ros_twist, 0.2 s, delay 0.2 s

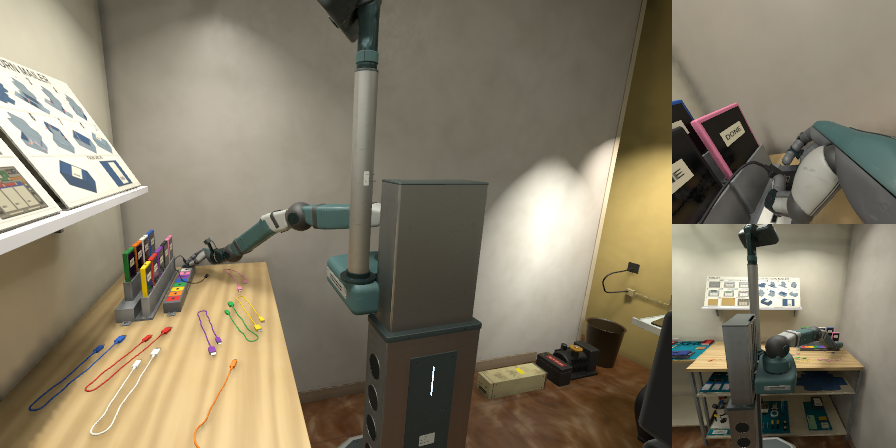R 639 655 50, 7 90 -43, 100 -6 4, 10, tips 18 29 107, 18 63 108, 6 45 64. Base. Camera -778 461 501, 93 -30 -20, -30 -95 3

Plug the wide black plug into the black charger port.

twist: {linear: {x: 0.001, y: 0.007, z: 0.031}, angular: {x: 0.00, y: 0.00, z: 0.00}}
gripper: {position: 0.009}
thumb: {thumb_x: -0.005, thumb_y: 0.000, thumb_z: 0.000}
index: {index_x: 0.000, index_y: 0.000, index_z: 0.000}
middle: {middle_x: 0.000, middle_y: 0.001, middle_z: 0.014}
cmd_vel: {linear: {x: 0.000, y: 0.000}, angular: {z: 0.00}}
